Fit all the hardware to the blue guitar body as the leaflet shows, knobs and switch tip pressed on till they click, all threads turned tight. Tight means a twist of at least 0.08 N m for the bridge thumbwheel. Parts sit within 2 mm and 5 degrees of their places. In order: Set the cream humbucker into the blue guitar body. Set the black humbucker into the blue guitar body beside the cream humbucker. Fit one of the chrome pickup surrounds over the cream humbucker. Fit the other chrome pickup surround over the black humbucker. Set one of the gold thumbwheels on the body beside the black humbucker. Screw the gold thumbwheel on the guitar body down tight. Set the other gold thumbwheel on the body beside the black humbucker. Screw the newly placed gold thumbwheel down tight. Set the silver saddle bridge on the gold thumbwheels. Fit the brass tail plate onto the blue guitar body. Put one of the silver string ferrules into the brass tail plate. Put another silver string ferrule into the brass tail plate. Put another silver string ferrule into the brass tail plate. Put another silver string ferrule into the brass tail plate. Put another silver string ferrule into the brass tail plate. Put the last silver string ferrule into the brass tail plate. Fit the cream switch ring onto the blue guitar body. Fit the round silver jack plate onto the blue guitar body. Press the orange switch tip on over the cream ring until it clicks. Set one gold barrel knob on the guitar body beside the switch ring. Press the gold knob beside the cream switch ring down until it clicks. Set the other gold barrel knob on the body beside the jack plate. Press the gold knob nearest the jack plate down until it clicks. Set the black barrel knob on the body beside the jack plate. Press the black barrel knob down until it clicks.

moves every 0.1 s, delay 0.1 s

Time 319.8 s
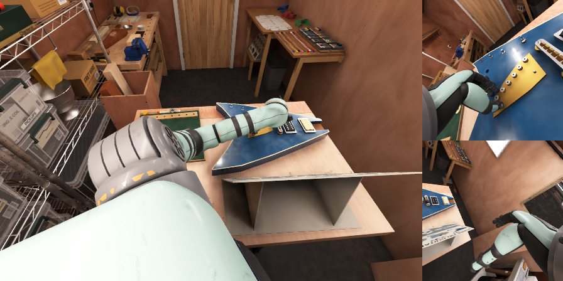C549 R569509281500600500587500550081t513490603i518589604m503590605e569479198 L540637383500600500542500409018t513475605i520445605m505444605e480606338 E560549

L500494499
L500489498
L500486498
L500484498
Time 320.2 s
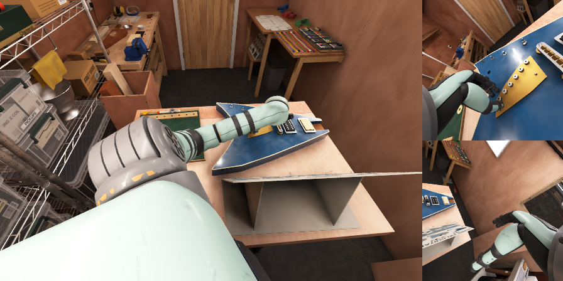C549 R569509281500600500587500550081t513490603i518589604m503590605e569479198 L540634382500600500542500409018t513476605i520445605m506446605e481606337 E560549

L499481499
L499484499e505499500
L500491498e502498502
hold
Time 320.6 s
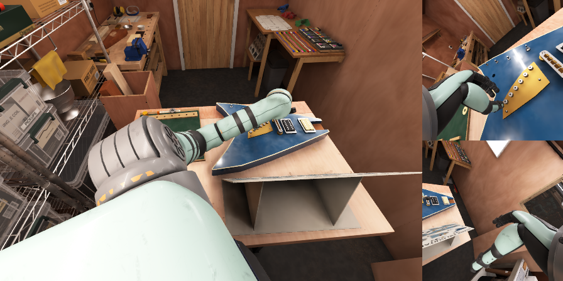C549 R569509281500600500587500550081t513490603i518589604m503590605e569479198 L540628383500600500542500409018t513476605i520445605m506446605e483606337 E560549

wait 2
Lt500501500i500499500
Lt500508501i499491502m499505497
Lt500519502i498479502m499515482
Lt500529500i495472500m499516469
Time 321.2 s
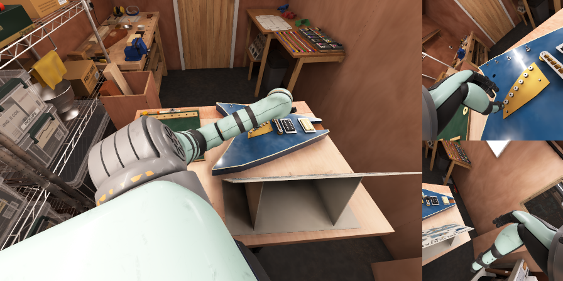C549 R569509281500600500587500550081t513490603i518589604m503590605e569479198 L540628382500600500542500409026t513483606i520436607m506452600e483606337 E560549

Lt500528498i496475497m499510466
Lm500504476
L499498499i496493498m501501488
Lm501501495
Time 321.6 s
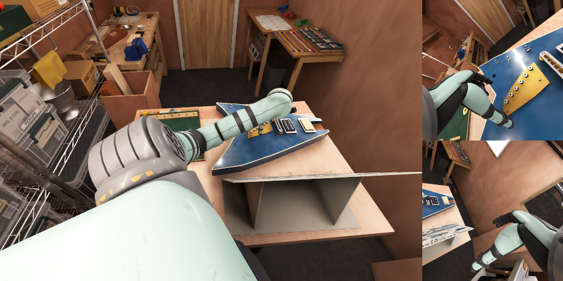C549 R569509281500600500587500550081t513490603i518589604m503590605e569479198 L540628383500600500542500409059t513509603i515411604m504463565e483606337 E560549

Lm501500497
hold
Lt500497501i500501500
L484498500500504500500t500491499i499507500
L463497503500511500500t500486495i499512493
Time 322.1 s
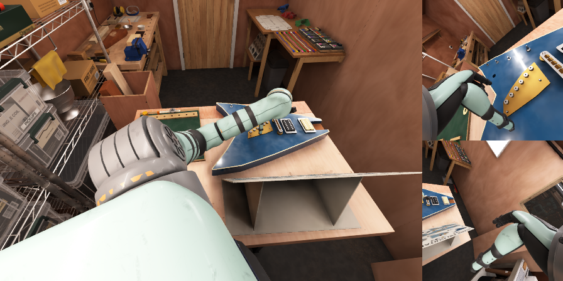C549 R569509281500600500587500550081t513490603i518589604m503590605e569479198 L537628383500600500540500408056t513507604i513415605m505463562e479606338 E560549

L451496505500515500500t500485489i500511491
L448496505500516500500t500488488i500510487
L448497504500515500500t500493495i500505496
L450497504499515500500t500491499i501510498m500500499
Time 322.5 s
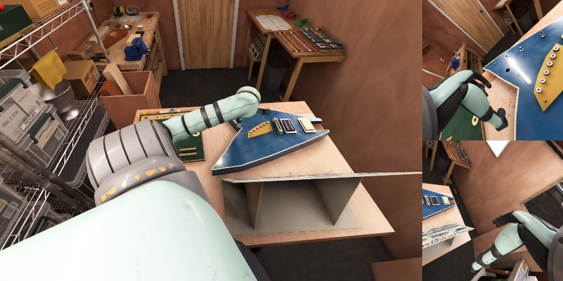C549 R569508281500600500587500550081t513490603i518589604m503590605e569479198 L516628385500600500517500402032t513491593i512430594m505463562e450598340 E560549

L451497504499516500500t500501498i500501497m499500500
L451498504500516500500t500500497i500501496m500500501
L452499504500515500500t500501497m500500501
L453500504500514500500
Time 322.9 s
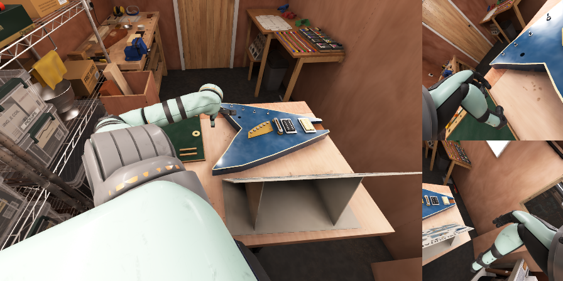C549 R569509281500600500587500550081t513490603i518589604m503590605e570479198 L495627388500600499493499400028t513489591i513433591m505463563e425587332 E560549

L457502504501513500500
L462504504501511500500
L472509502500508501500
L483514501500505501500
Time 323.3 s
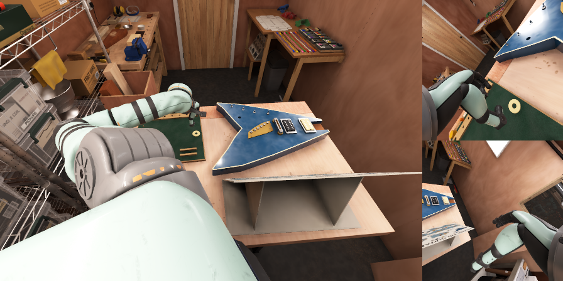C549 R569508281500600500587500550081t513490603i518589604m503590605e570479198 L479630390500600500477500403028t513488590i513433591m505463563e414582322 E560549

L493514500500503500500
L498511499
L500506499
hold
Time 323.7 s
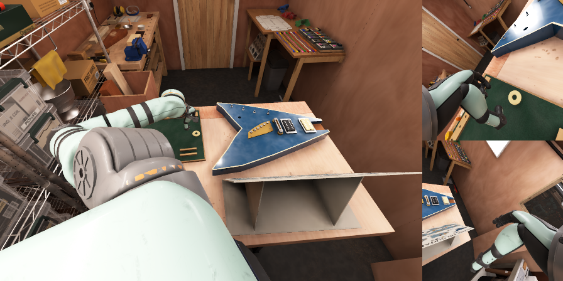C549 R569508281500600500587500550081t513490603i518589604m503590605e570479198 L476635390500600500474500403028t513488590i513433591m505463563e413584320 E560549

hold
L506507498
L511517498
L511520498
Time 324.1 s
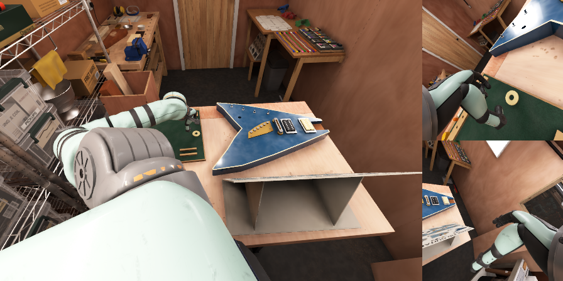C549 R569508281500600500587500550081t513490603i518589604m503590605e570479198 L478639390500600500474500403028t513488590i513433591m505463563e415587320 E560549

L508519498
L505516499
L502514499
L500510498
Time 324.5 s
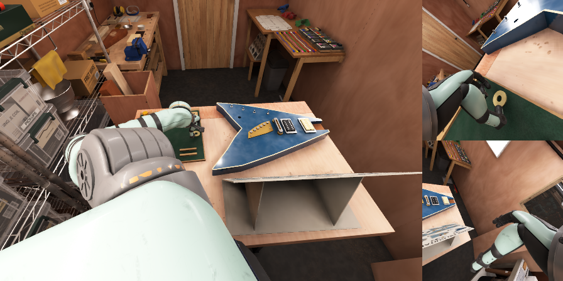C549 R569509281500600500587500550081t513490603i518589604m503590605e570479198 L481648390500600500474500403028t513488590i513433591m505463563e418592319 E560549

L499507499
L500503499
hold
hold
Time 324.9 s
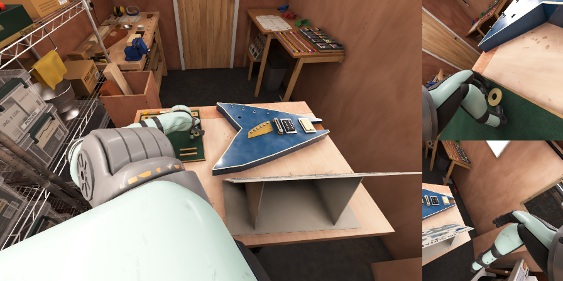C549 R569508281500600500587500550081t513490603i518589604m503590605e570479198 L481650390500600500474500403028t513488590i513433591m505463563e419593319 E560549

Lt501496500i501505500
hold
hold
Lt500497500i500505501
hold
